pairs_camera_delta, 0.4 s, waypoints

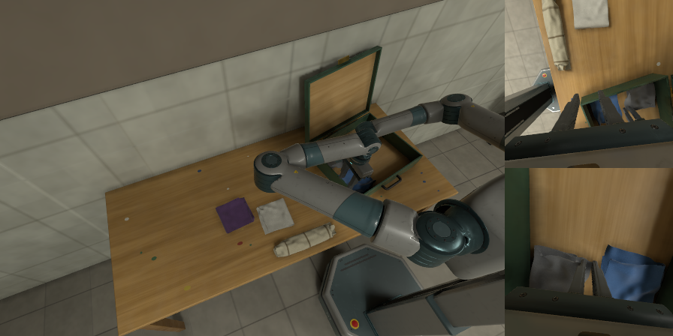R 483 -27 1353, 1 49 87, 53 74 -42, 14. L 381 55 1083, 4 54 84, -36 -78 51, 46. Base. Camera 1168, -4 -54 -84

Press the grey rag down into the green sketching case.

R: position x=-2 y=-2 z=+4 rotation rx=+1.0 ry=-0.5 rz=+0.3 grip=-8 | L: position x=+0 y=+0 z=+0 | base forward=+0 left=+0 turn_left=+0.0
